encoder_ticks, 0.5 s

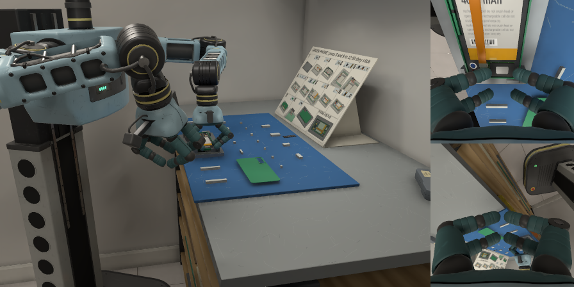R joints 78 84 -66 112 108 -88 -140, 418 -321 139, 7 33 -94, -98 19 0, 4, tips 19 -10 109, 19 10 109, -19 9 109, -19 -10 109. L joints 86 34 -94 117 -98 81 109, 383 48 23, 3 -8 -100, 91 42 -1, 26, tips 19 21 109, 19 -21 109, -19 -21 109, -19 20 109. Torso joints 650. Base. Camera 651 -918 401, -23 91 -33, 97 24 -1
2932,3009,1292,3323,3282,1045,451,4,19,-10,109,19,10,109,-19,9,109,-19,-10,109,3022,2431,980,3380,938,2974,3286,26,19,21,109,19,-21,109,-19,-21,109,-19,20,109,650,0,0,2048

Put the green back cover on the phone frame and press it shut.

2932,3009,1292,3323,3282,1045,451,4,19,-10,109,19,11,109,-19,10,109,-19,-10,109,3047,2434,1008,3389,975,3001,3288,26,19,22,109,19,-20,109,-19,-21,109,-19,21,108,650,0,0,2048
